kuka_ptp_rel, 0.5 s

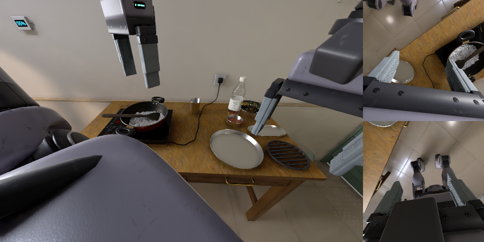R joints 125 2 -87 82 -56 98 -96, 338 41 1131, 0 0 -100, 0 -100 0, 94. L joints 22 135 17 115 -32 102 -150, 234 329 1194, 0 0 -100, 0 100 0, 94. Torso joints 338. Camera 117 64 1275, 53 59 -61, 74 -67 0

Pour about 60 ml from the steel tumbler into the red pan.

R: PTP_REL {A1 -0.50, A2 0.20, A3 -0.36, A4 0.90, A5 -0.39, A6 -0.75, A7 0.31}
L: PTP_REL {A1 0.31, A2 -0.52, A3 -0.50, A4 1.22, A5 -0.43, A6 -0.77, A7 0.40}
SET_torso({t1 -46.8})
